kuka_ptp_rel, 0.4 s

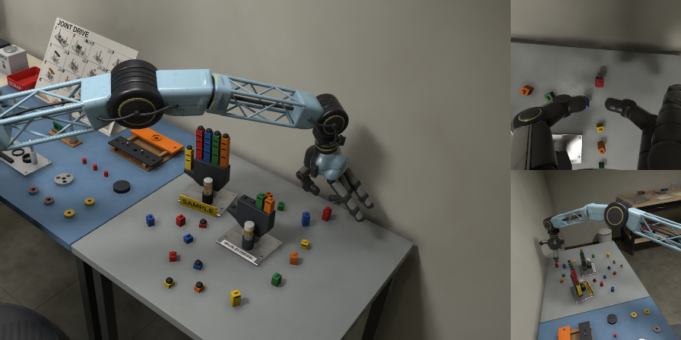R joints 13 69 15 38 -10 66 50, 1026 -117 92, 15 6 -99, 58 -81 4, 29, tips 0 -27 158, 30 122 159, 0 25 160, -30 125 157. Torso joints 449. Base. Camera 399 -1164 1022, 30 76 -58, 94 -32 7

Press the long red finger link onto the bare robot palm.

PTP_REL {A1 -1.84, A2 5.10, A3 -1.92, A4 -7.05, A5 0.80, A6 0.79, A7 7.79}
GRIP(29.0)
